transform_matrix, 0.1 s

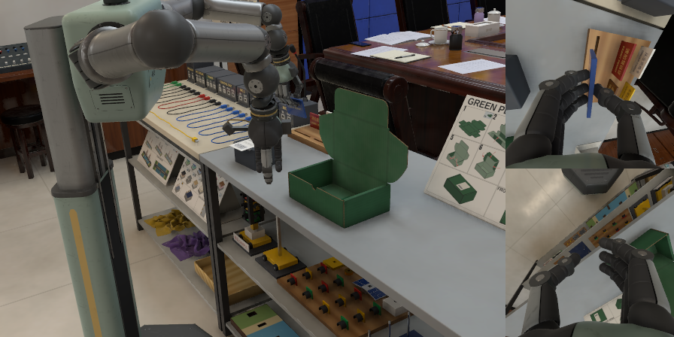R 415 -214 213, 0 18 -98, 0 98 18, 28, tips 0 -24 145, 23 23 146, 0 22 147, -23 22 146. L 476 542 164, 21 12 -97, 75 61 25, 3, tips 0 12 145, 23 -9 147, 0 -9 147, -23 -8 147. Base. Camera 484 -1455 738, -8 92 -38, 100 6 -7
right matrix: -1.000 -0.003 0.002 0.415 -0.002 0.984 0.178 -0.214 -0.003 0.178 -0.984 0.213; gripper: 0.028; thumb: 0.000 -0.024 0.145; index: 0.023 0.023 0.146; middle: 0.000 0.022 0.147; ring: -0.023 0.022 0.146
left matrix: -0.623 0.752 0.214 0.476 0.781 0.612 0.125 0.542 -0.037 0.245 -0.969 0.164; gripper: 0.003; thumb: 0.000 0.012 0.145; index: 0.023 -0.009 0.147; middle: 0.000 -0.009 0.147; ring: -0.023 -0.008 0.147
base: 0.000 0.000 0.000

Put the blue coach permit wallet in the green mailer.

right matrix: -1.000 -0.003 0.001 0.417 -0.002 0.984 0.180 -0.215 -0.002 0.180 -0.984 0.212; thumb: 0.000 -0.023 0.144; ring: -0.023 0.021 0.146
left matrix: -0.722 0.673 0.159 0.475 0.688 0.722 0.074 0.498 -0.065 0.163 -0.984 0.165; gripper: 0.000; thumb: 0.000 0.003 0.141; index: 0.023 -0.003 0.145; middle: 0.000 -0.002 0.144; ring: -0.023 -0.003 0.145
